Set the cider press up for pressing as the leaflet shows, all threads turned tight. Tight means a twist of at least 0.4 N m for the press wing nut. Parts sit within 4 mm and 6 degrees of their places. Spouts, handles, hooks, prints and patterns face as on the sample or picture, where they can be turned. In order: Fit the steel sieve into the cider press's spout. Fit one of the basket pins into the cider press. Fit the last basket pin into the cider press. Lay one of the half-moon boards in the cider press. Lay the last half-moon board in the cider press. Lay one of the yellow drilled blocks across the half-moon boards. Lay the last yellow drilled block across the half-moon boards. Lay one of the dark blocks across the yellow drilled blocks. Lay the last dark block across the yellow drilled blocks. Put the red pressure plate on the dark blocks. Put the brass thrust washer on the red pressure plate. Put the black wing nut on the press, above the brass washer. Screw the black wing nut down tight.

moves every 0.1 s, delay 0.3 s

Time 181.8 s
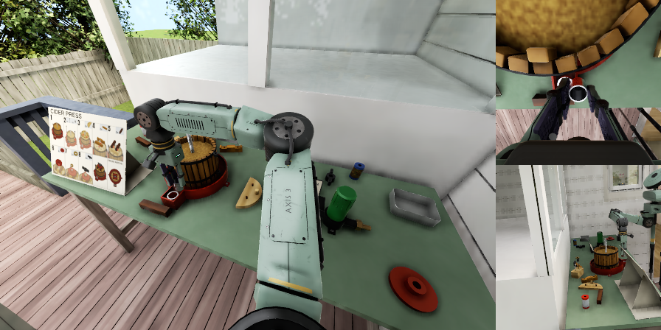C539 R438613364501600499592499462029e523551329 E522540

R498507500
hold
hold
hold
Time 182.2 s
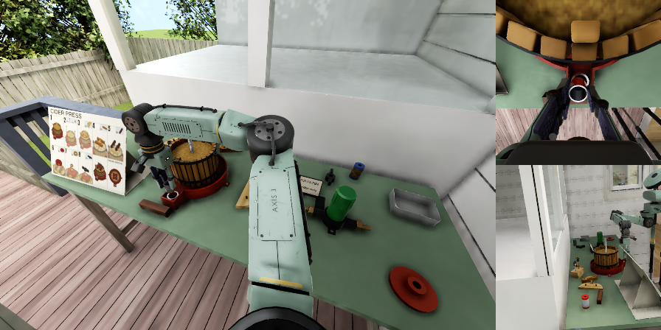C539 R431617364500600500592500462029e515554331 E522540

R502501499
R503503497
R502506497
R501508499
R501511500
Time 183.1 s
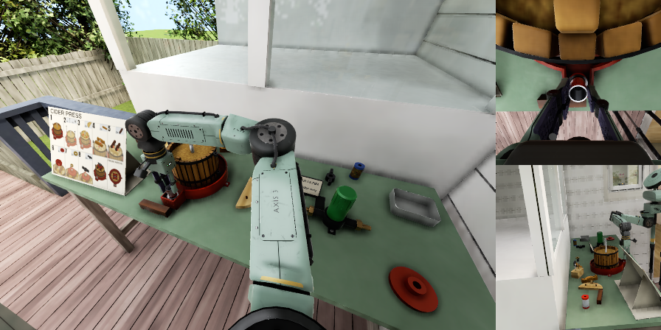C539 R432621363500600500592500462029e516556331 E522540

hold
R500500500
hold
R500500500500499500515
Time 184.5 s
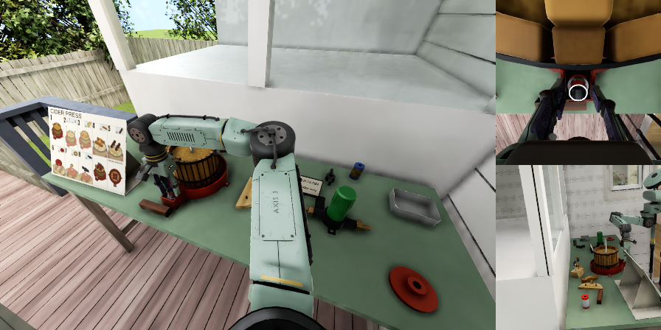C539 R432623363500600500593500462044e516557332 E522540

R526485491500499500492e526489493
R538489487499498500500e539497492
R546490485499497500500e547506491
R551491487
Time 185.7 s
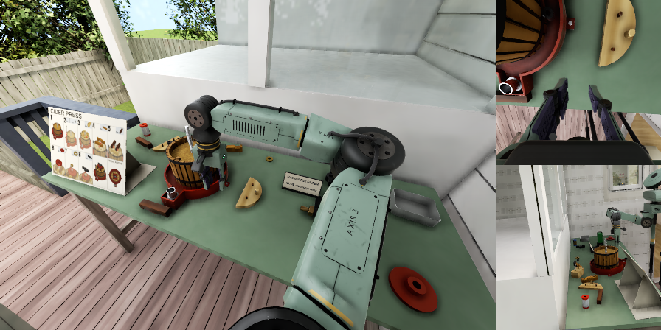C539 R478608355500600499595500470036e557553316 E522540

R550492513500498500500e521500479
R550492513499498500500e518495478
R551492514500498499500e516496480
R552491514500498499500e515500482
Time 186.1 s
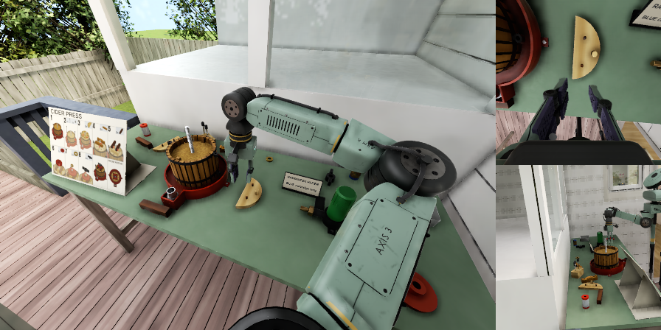C539 R503604361500600500596500474036e572554304 E522540

R551492514500497499500e513502484
R551492514e511502486
R550492513500498500500e509501488
R550492513500497500500
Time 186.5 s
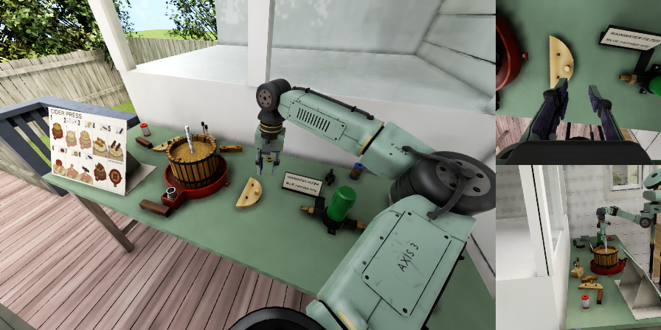C539 R522600366500600499597500476036e577553298 E522540

R549492513
R541493512500498499500
R534495509
R524496506
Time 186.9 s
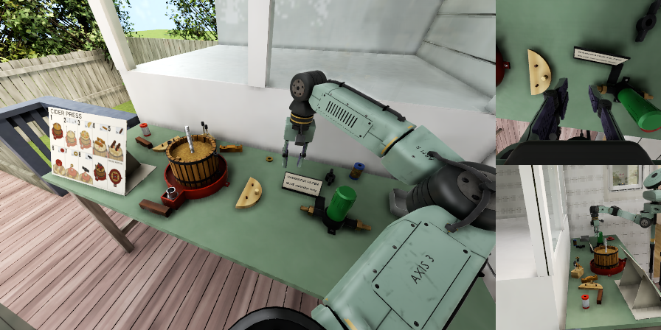C539 R546596372499600499598500480036e581554292 E522540

R516497504e500496498
R507498503
hold
hold
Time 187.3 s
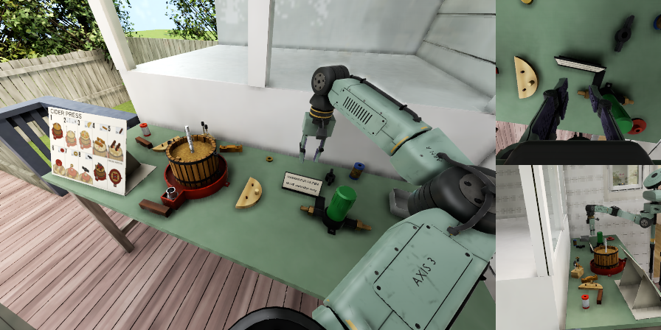C539 R557595375500600499598500482036e582555292 E522540

hold
hold
B500502500
B501504500
R500500500500499500500 B501508500
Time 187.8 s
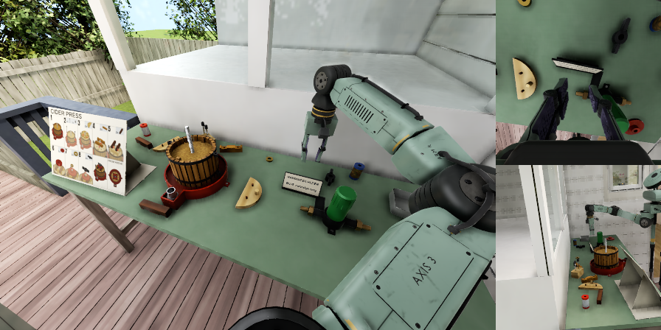C539 R558595376500600499598500482036e582554291 E522540

B502511500
B502514500
B503517500
B504521500
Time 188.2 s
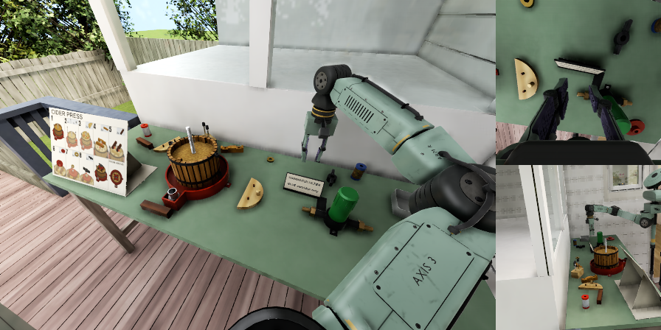C539 R558595376500600499598500482036e582554291 E522540

B504524499
B504526499
B505528500
B506531500
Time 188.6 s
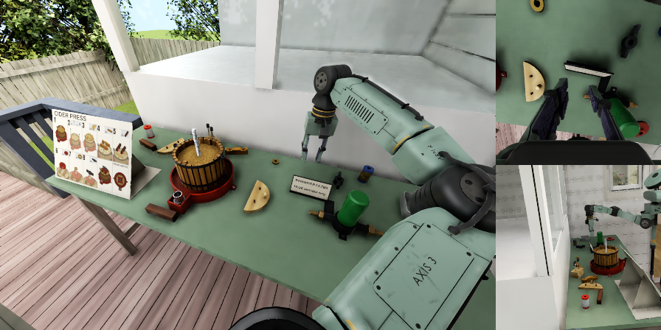C539 R558595376500600499598500482036e583554291 E522540

B506534500
B506536500
R499500500 B506537500
B506539499
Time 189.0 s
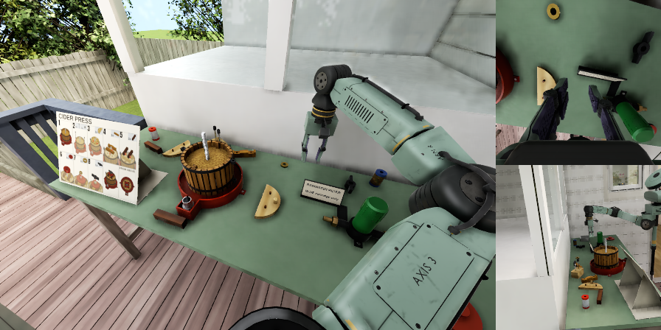C539 R558595376500600499598500482036e583554290 E522540

B507542499
B507542500
B508544500
B508544499
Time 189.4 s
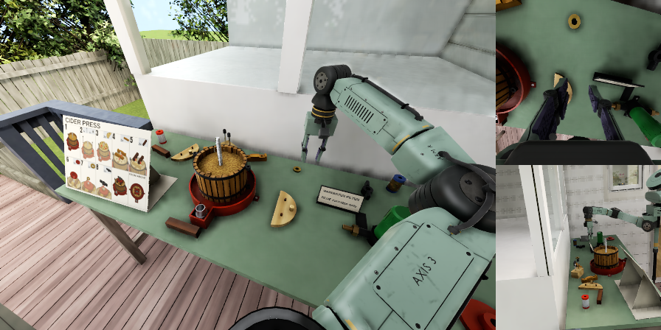C539 R558595376500600499598500482036e583554290 E522540

B508545499
B507546500
B507546500
B508547499
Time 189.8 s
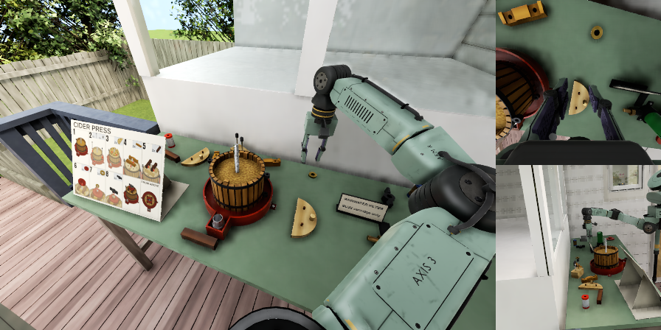C539 R558595376500600499598500482036e584554290 E522540

B508546499
B508545500
B508545500
B507544500
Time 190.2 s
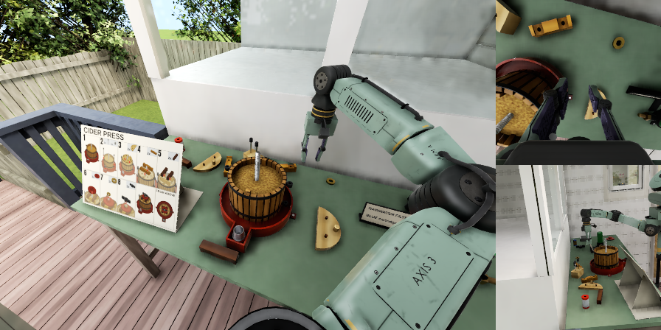C539 R558595376500600499598500482036e582554291 E522540

B507543499
B507541499
B507541499
B507539500
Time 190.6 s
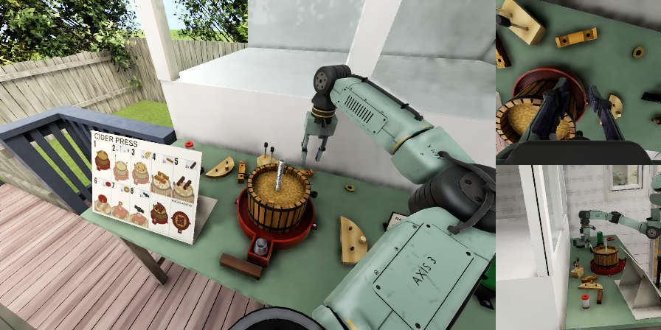C539 R558595375500600499598500482036e584554290 E522540

B506537500
B506534500
B505532500
B505530500
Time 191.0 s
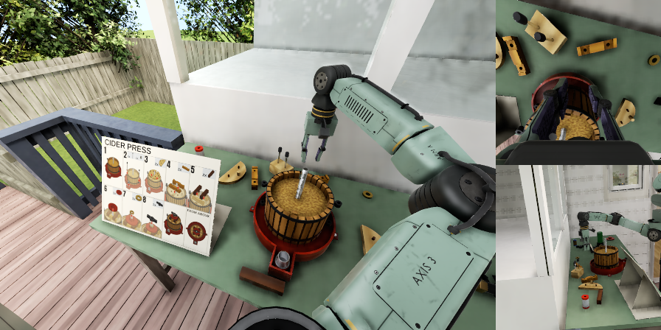C539 R558595376500600499598500482036e582554291 E522540

B505528500
B504524499
B504521499
B503518500
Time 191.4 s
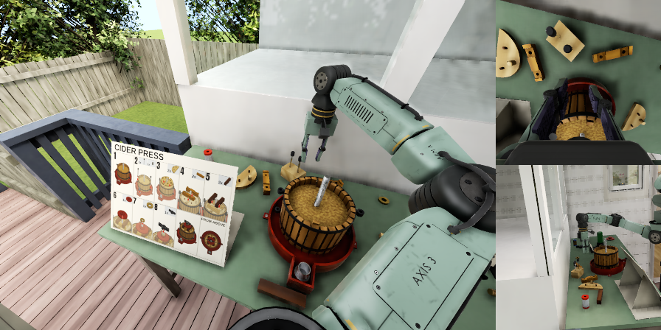C539 R558595376500600499598500482036e582554291 E522540

B503516500
B502513500
B501509500
B501506500
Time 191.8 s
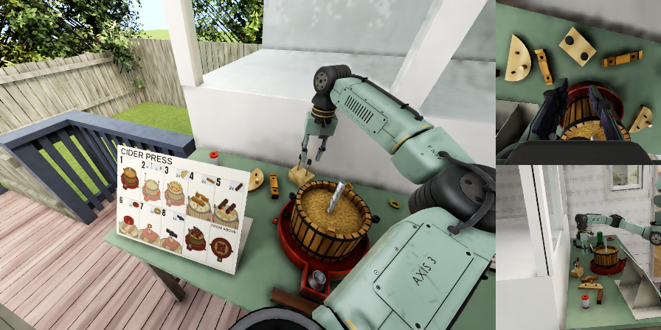C539 R558595376500600499598500482036e582554291 E522540

hold
hold
hold
hold
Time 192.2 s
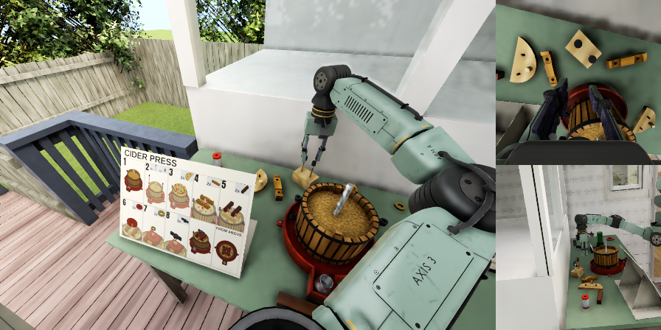C539 R558595376500600499598500482036e582554291 E522540

hold
R500502505
R501503512500499500500
R502506524500497500500
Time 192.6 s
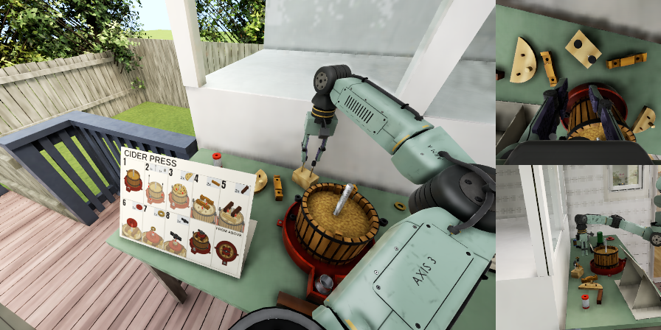C539 R558595376500600499598500482036e582554291 E522540

R503508533501497500500
R503509535501497500500
R503508531501497500500
R502506523e484501517
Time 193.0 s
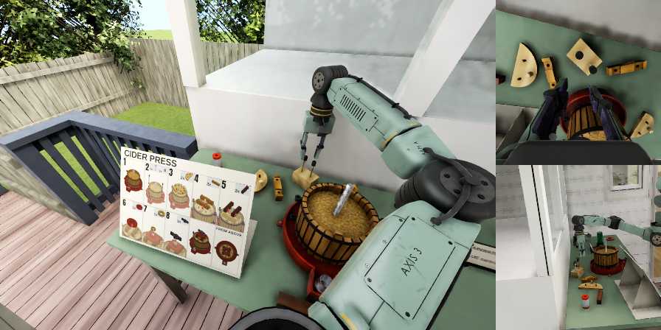C539 R559596383500600499599500485036e579556296 E522540

R502504516
R501501508
hold
hold
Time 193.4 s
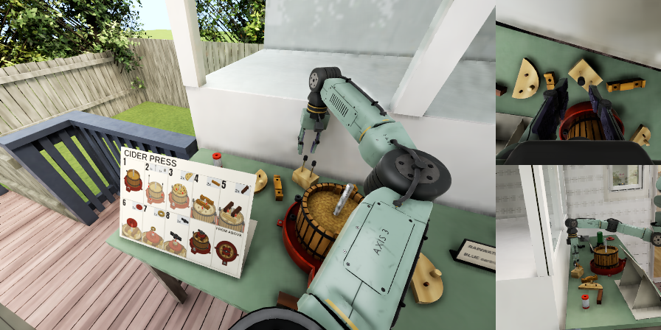C539 R560600395499600499599500488036e570558307 E522540

hold
R502506498
R504512496
R504518496
R502519498
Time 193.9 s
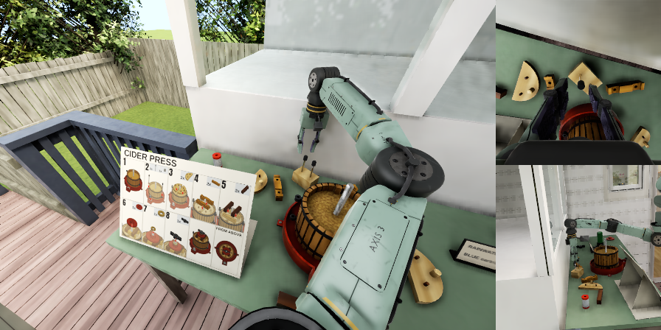C539 R560600395500600500599500488036e569558308 E522540

R500517499
R500513500
hold
R501502500
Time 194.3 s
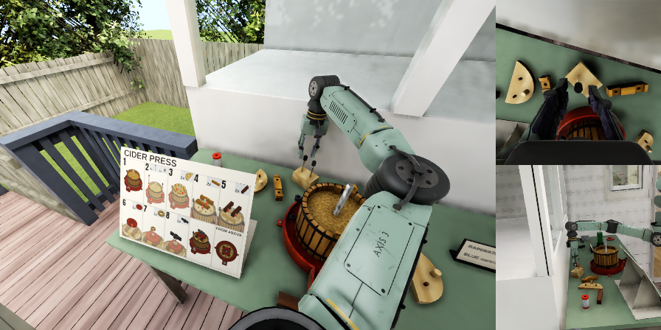C539 R561607394500600500599500488036e573562306 E522540

hold
hold
R500500500500500500471
hold
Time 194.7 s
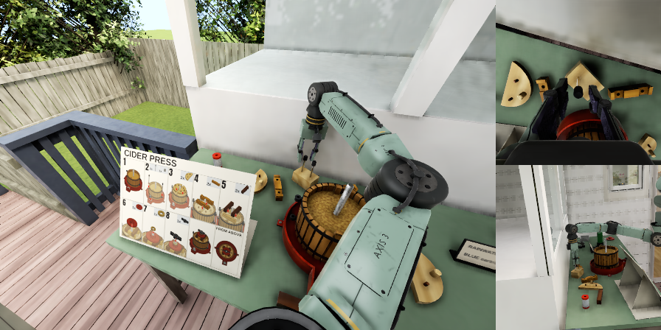C539 R561610394500600500599500488036e573563306 E522540

hold
hold
hold
hold
hold
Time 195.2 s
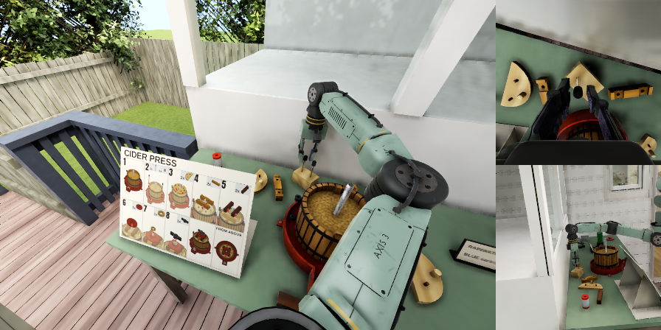C539 R561610394500600500599500488021e573563306 E522540

hold
hold
hold
R500495500
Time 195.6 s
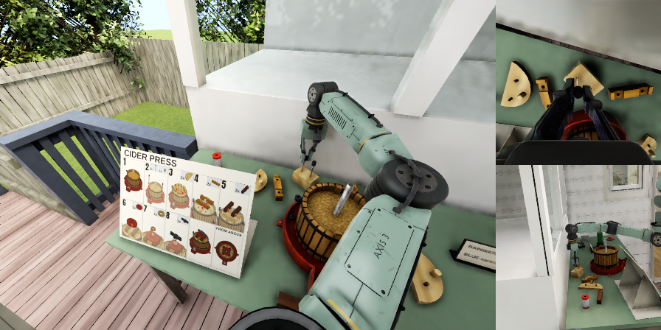C539 R561610394500600500599500488014e573563306 E522540

R500488500
R500478500e495486501
R499471500
R498466499
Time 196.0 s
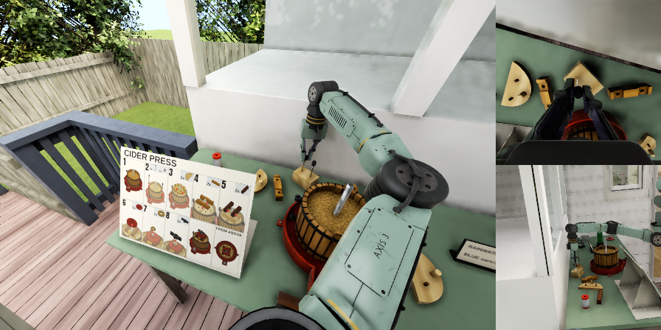C539 R561608394500600500599500488014e573563306 E522540

R496466498
R489472495
R480479490
R471483484e503487491
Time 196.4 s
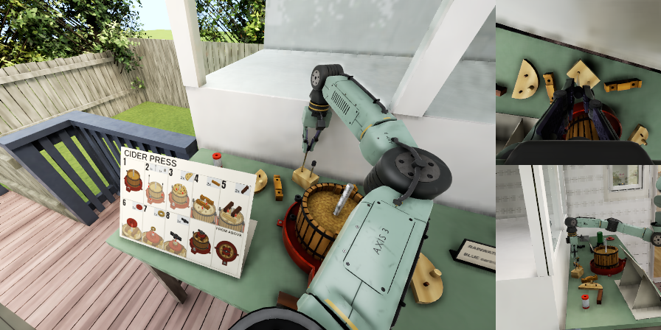C539 R561596394500600500599500488014e571557306 E522540

R468485479
R470484471
R476483464
R483481456e517488472
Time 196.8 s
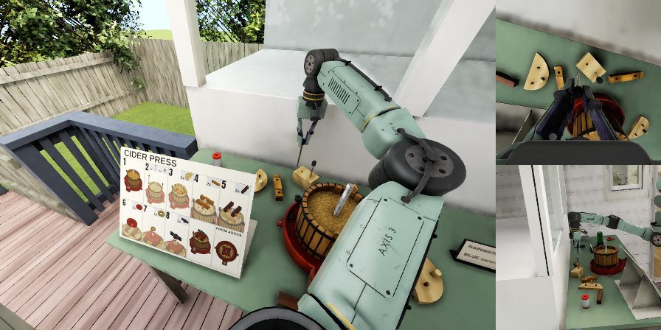C539 R552587389500600500599500488014e570552305 E522540

R488480451e518486468
R493480448e518488465
R496480448e516490466
R497481449e515492465
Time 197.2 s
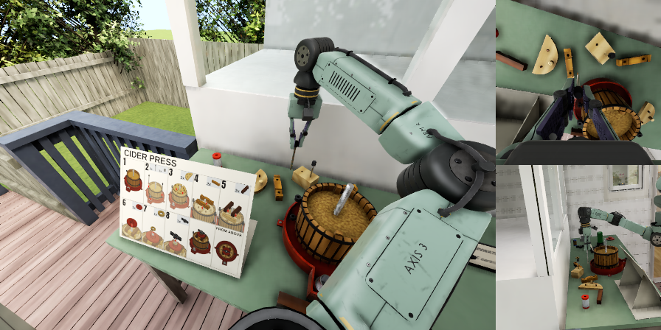C539 R542579373500600501599500488014e576547296 E522540

R498482450e513493465
R499486455e510495469
R499490463e508497474
R499495474
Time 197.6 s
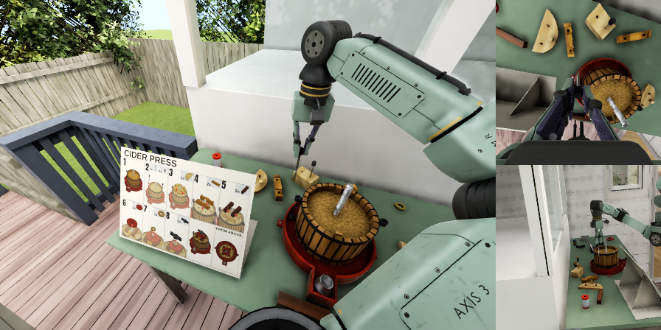C539 R540570348500600501599500488014e584542276 E522540

R499500483
hold
R500501498
hold
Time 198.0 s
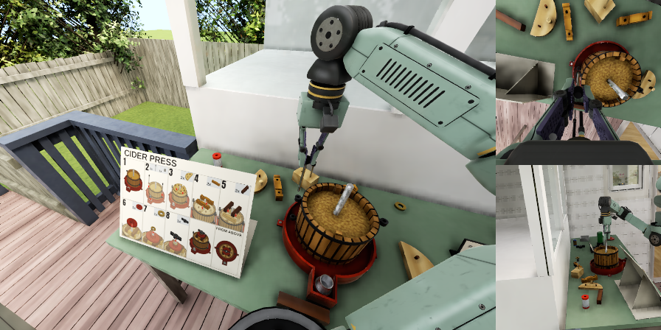C539 R539568337500600501599500488014e587541269 E522540

hold
R501503500
R501506499
R501508499
R500509500
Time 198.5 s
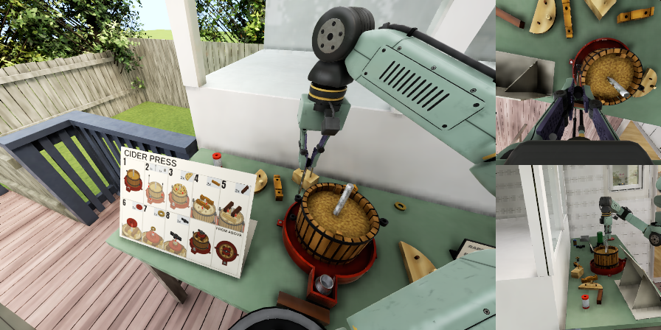C539 R539568336500600500599500488014e587542268 E522540

R500510500
R500512500
R500517500
R500524500e505509497
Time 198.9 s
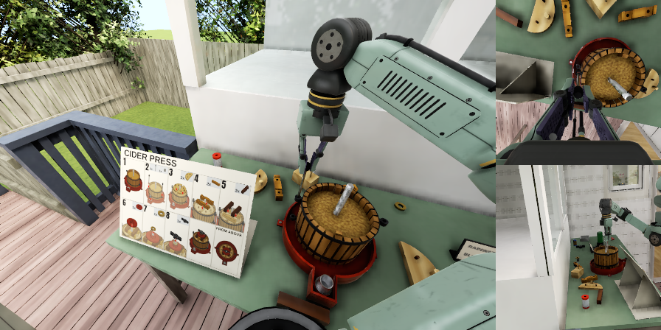C539 R540572336500600500599500488014e588544267 E522540

R500527500
R500526500
R500526500
R500527500
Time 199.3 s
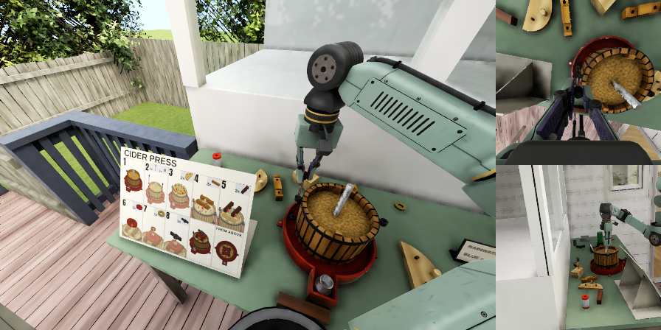C539 R540582336500600500599500488014e591548266 E522540

R500526500
R500523500e503509498
R500517500
R500510500
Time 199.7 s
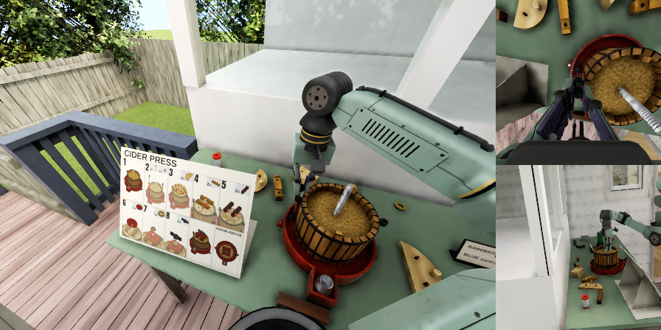C539 R539593336500600500599500488014e593554266 E522540

R500505500
hold
hold
R500500500500500500516
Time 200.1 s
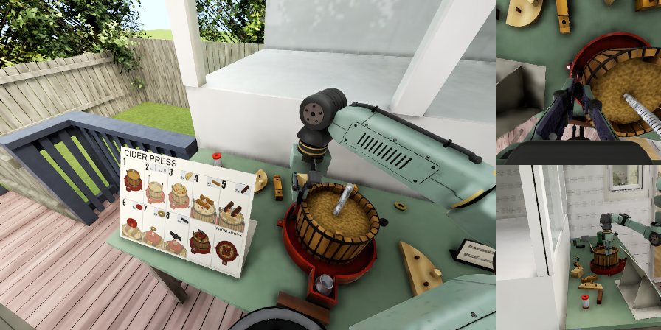C539 R539598336500600500599500488014e593556266 E522540

hold
hold
hold
hold
hold
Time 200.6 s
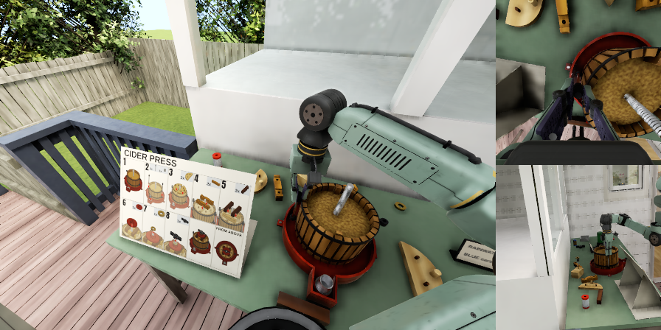C539 R539598336500600500599500488022e593556266 E522540

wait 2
R501496500
R501491500
R501485502
R502483505
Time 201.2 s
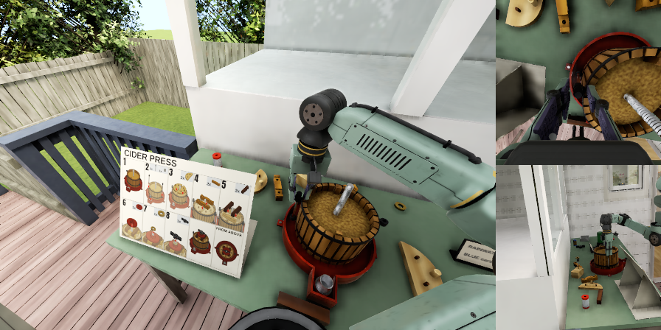C539 R540597336500600500599500488030e593556266 E522540

R506487512
R511494521500500500506e496496511
R516500532e494498517
R520504539e493502522
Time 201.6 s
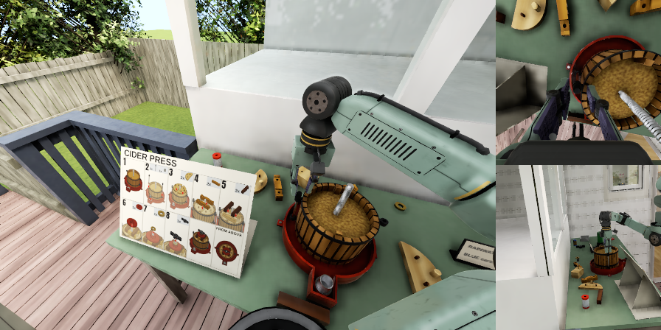C539 R540592337500600500599500488030e593554266 E522540

R523507543e493505524
R523509544e492505525
R523510544
R524511545
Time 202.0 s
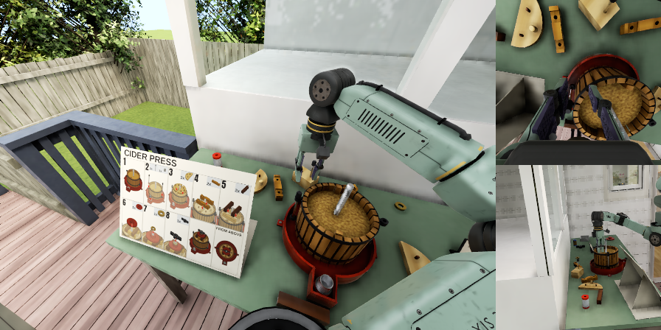C539 R548592351499600499599501488036e590553273 E522540

R524510545
R522510543e484504529
R519509537
R515507529
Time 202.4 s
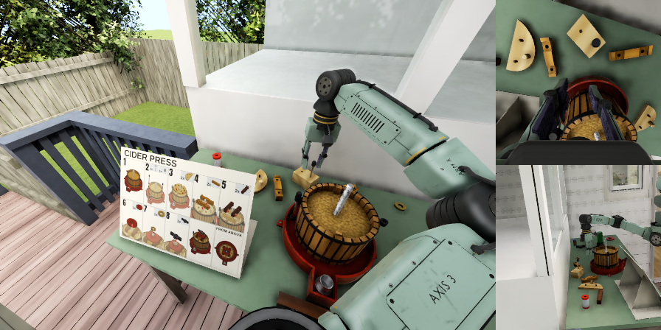C539 R559597372499600499599501488036e585557288 E522540

R511504520
R507503513
R503502507
hold
